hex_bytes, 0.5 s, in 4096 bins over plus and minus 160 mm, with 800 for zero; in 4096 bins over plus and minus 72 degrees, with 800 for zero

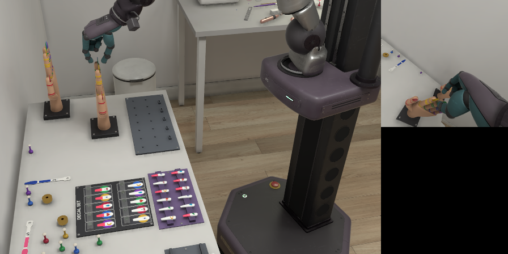R -256 601 1159, -14 98 13, -98 -11 -17, 10, tips 15 29 124, 16 65 126, 6 43 74, -10 40 66, -22 39 59. Base. Camera 1629, 1 58 81, 100 -1 0

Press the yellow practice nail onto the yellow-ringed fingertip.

82D81583B84271E6DBE48800800800800800800800800800800800800800800800800800800
